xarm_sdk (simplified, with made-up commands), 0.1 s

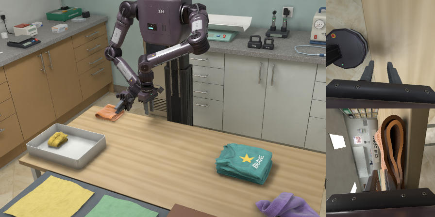R 477 -97 36, 99 4 -12, -12 -1 -99, 18. L 452 101 60, 0 0 -100, 99 -17 0, 32. Base. Camera 1883 1023 985, -76 -44 -47, -48 88 -5
right.set_servo_cartesian([477.2, -97.3, 35.5, -97.2, -0.1, -87.6])
right.set_gripper_position(140)
left.set_servo_cartesian([452.2, 101.4, 60.2, -180.0, -0.1, 80.2])
left.set_gripper_position(249)
base.move(0.0, 0.0, 0.0)

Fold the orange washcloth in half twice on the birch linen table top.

right.set_servo_cartesian([477.8, -97.5, 36.0, -97.3, -0.1, -87.6])
right.set_gripper_position(144)
left.set_servo_cartesian([452.5, 101.4, 60.2, -180.0, 0.0, 80.2])
